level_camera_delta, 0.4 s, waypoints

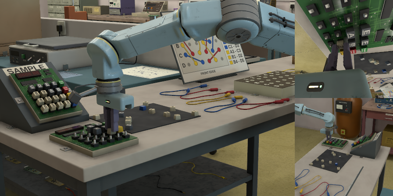R -104 350 1213, 0 100 -1, -67 1 75, 15. Camera 1259, 0 23 97, 100 2 0

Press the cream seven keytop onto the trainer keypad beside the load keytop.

R499498501500499501515
